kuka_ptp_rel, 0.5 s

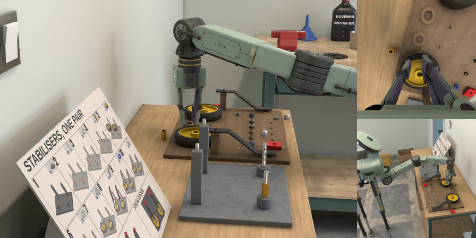R joints -16 106 90 57 77 99 34, 854 -152 71, 0 0 -100, -97 -24 0, 25. Torso joints 579. Base. Camera 859 1385 551, 2 -95 -30, -100 -2 0

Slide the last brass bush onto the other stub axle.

PTP_REL {A1 0.29, A2 -0.17, A3 0.15, A4 -0.50, A5 0.09, A6 0.01, A7 0.24}
SET_base({forward 26.5, left -2.0, turn_left 0.00})
